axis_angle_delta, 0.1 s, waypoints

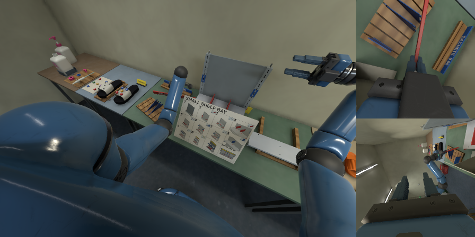R 682 -135 519, 3 100 -7, 4 -7 -100, 40. L 663 387 181, 14 36 -92, 95 21 23, 7. Base. Camera 97 36 746, 54 29 -79, 48 -88 0

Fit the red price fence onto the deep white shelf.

right position: -0.1 0.0 0.0
left position: 0.0 0.0 0.0; rotation: -0.32 0.93 -0.21 0.4; gripper: 0.0
base: -0.1 -0.1 0.0
